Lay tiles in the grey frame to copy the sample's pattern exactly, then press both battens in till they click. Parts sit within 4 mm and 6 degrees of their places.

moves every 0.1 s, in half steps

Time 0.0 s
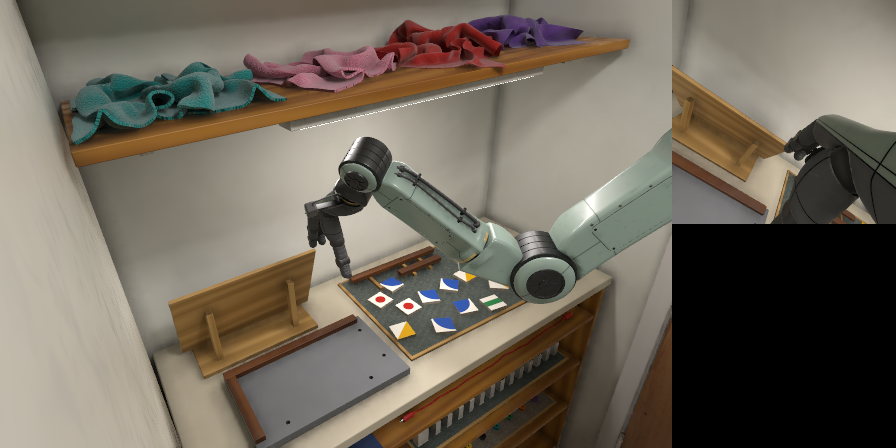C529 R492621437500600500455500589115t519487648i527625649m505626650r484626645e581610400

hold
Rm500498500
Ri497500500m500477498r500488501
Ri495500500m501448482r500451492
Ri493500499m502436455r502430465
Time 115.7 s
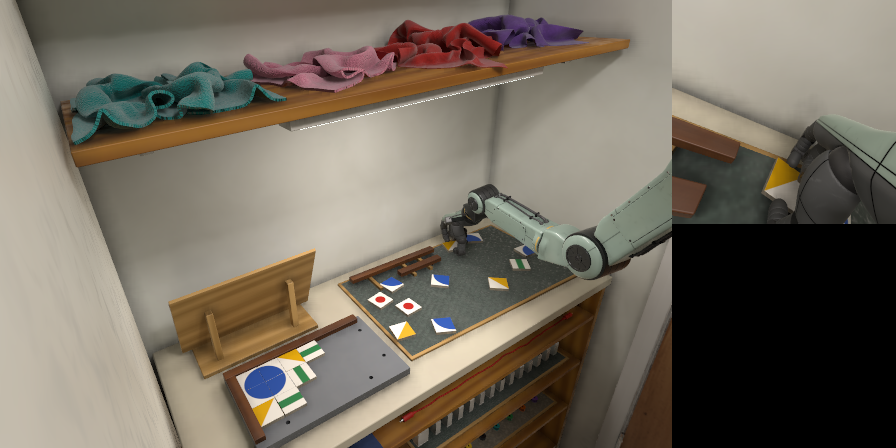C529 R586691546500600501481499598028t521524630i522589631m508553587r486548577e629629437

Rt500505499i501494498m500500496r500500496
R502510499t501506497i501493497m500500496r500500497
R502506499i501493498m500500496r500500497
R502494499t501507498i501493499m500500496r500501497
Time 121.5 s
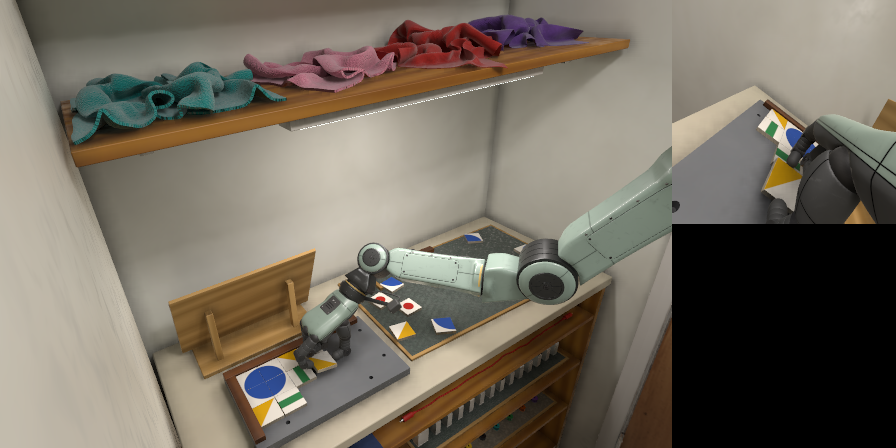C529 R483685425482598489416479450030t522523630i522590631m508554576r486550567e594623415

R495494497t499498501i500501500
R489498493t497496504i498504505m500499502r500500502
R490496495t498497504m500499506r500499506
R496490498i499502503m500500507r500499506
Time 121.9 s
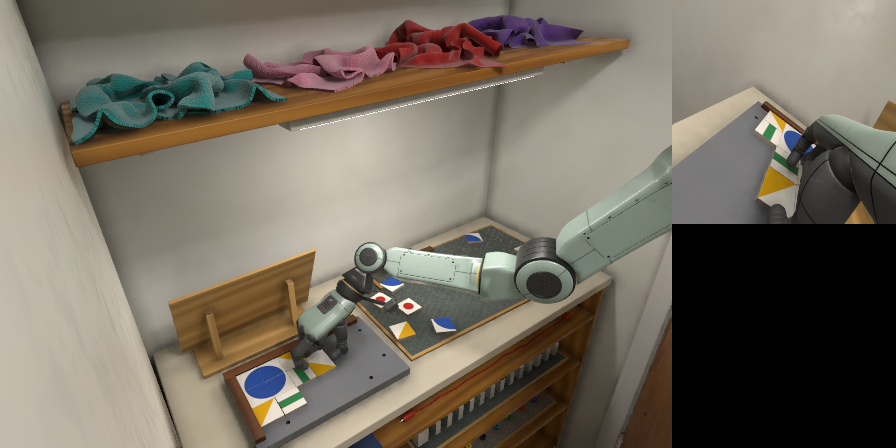C529 R481684424482598489416479450035t520519633i521593636m508553580r486550571e592622415

R503476500t501500501m500500506r500499506
R508464506500502500500t500500501m500500505r500499505
R529474531500514500500t501500501m500499505r500499504
R554490559500528497500r500500503
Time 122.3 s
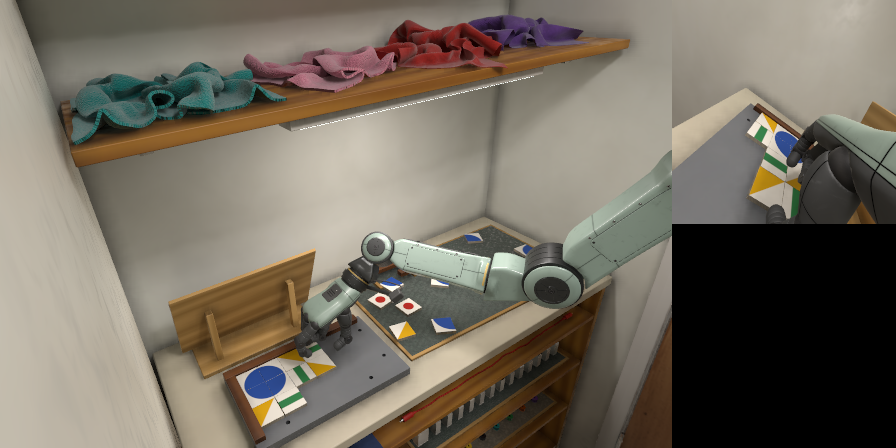C529 R486678428482598491412480457035t521519635i521593636m508552587r486548578e596625414

R575500578500536497500m500500503r500500502
R581500588502540496500
R585500593502542496500r500500501
R584500591502542496500
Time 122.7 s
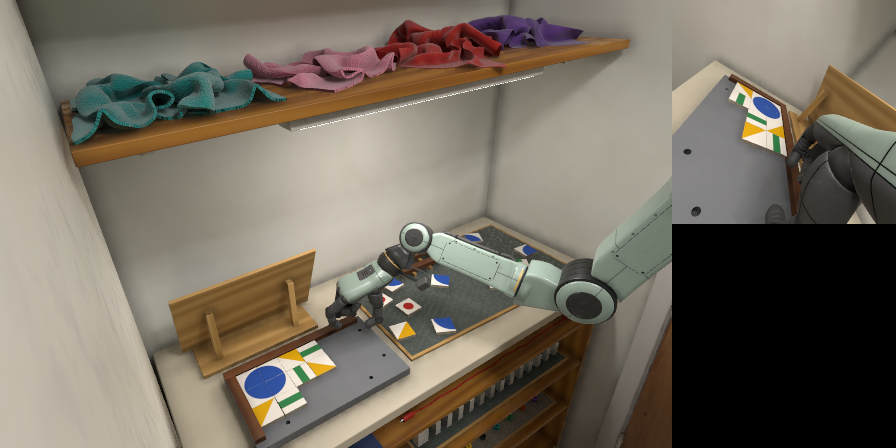C529 R504678448482598497403482486035t521519635i521593636m508553589r486548579e613634412

R584502592500542494500
R584500594500542494500
R584500594500542494500
R584500594500542494500
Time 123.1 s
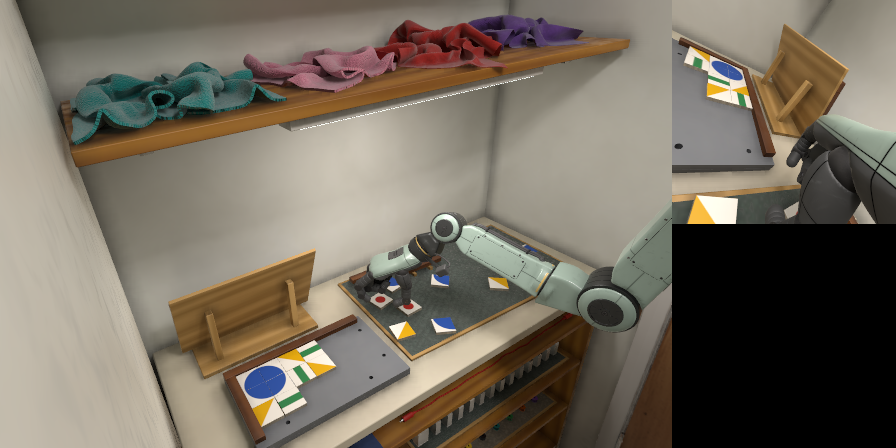C529 R523678468485599501403485517035t521519635i521593636m508553589r486549579e624638411

R584500594500542494500
R584500594500542494500
R584500594499542493500
R584500594499542493500
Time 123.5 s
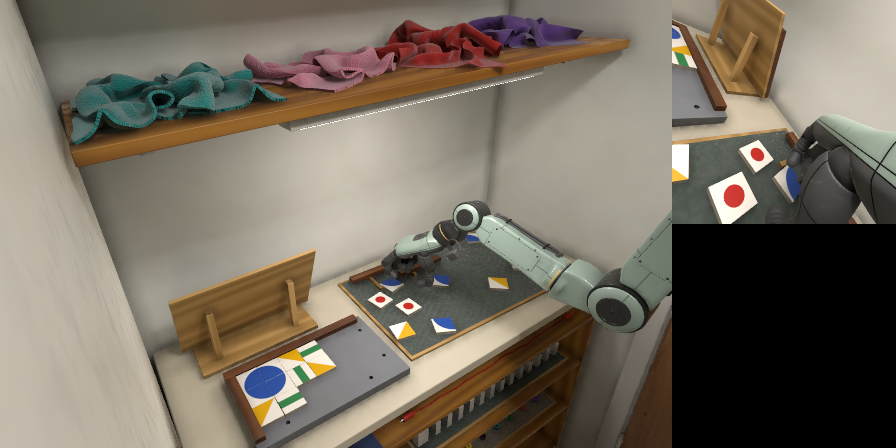C529 R542677488490599504413489547035t521519635i521593636m508553589r486549579e631639411

R584500594500542494500
R584500594499542496500
R584500594499542496500
R584500594498542494500
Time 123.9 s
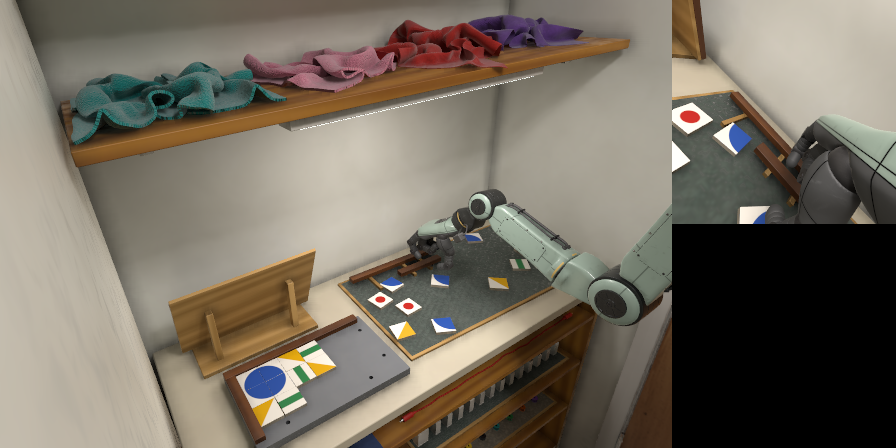C529 R561677509494600505432492573035t521519635i521593636m508553589r486549579e633639415

R583500597498542494500
R583498597499544496500
R585500596499544496500
R585500596497542497500
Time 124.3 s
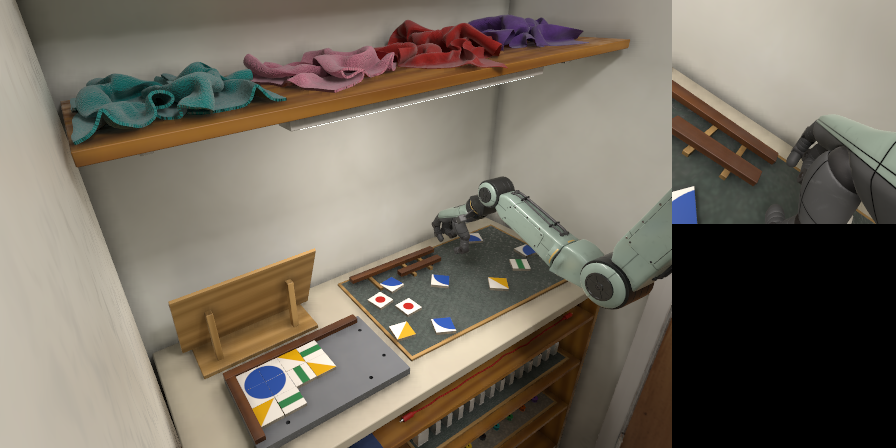C529 R580677529497600503459496591035t521519635i521593636m508553589r486549579e633636423

R583498597497542497500
R583500597497542497500
R584508594497542497500
R578516588497540497500
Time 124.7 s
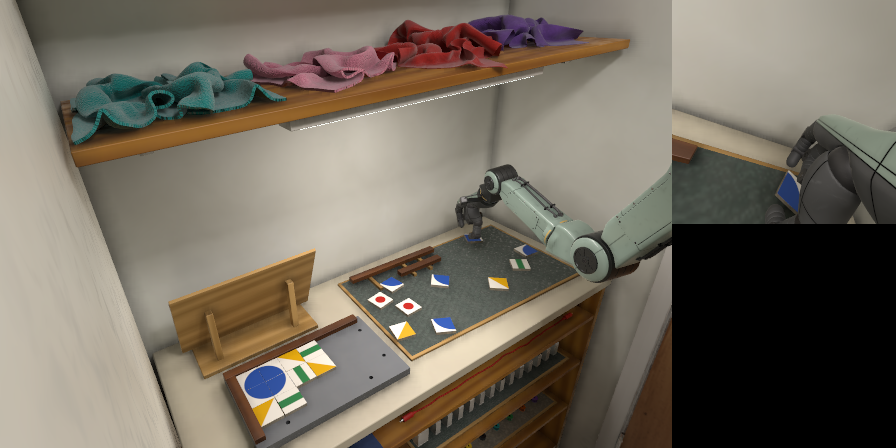C529 R599678549499600500489500599035t521519635i521593636m508553589r486549579e634631436

R558526564499528498500
R534532539500516497500
R517524517500508497500
hold
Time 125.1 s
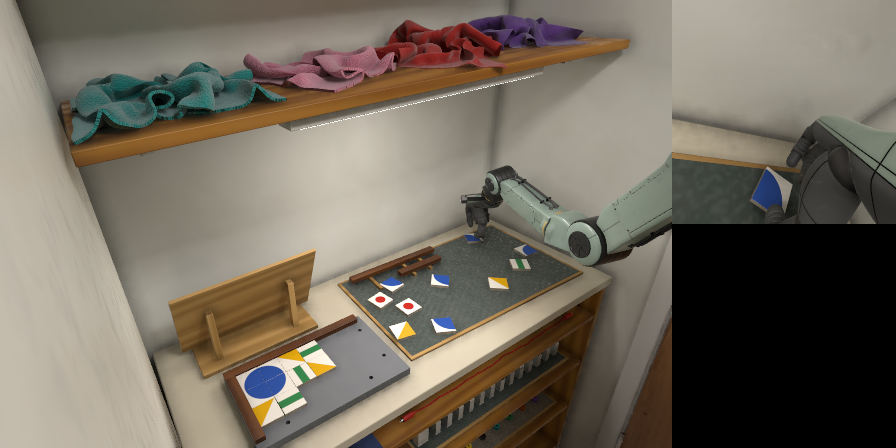C529 R606683557500600499500501600035t521519635i521593636m508553589r486549579e634626444

hold
hold
R498520501
R497540503
